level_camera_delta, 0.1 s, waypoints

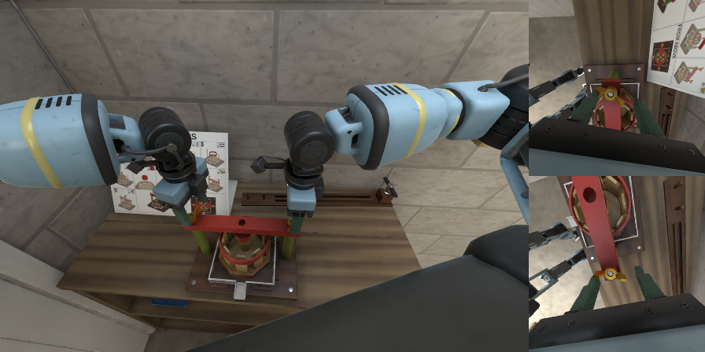R 70 394 266, 0 100 -1, 7 1 100, 62. L -166 393 282, -1 100 -1, 32 1 95, 62. Base. Head -16 45. Camera 618, 0 71 71, 100 0 0

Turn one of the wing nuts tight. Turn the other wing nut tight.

R477500525500499501501 L483500529500499500501 B500500500 E501499
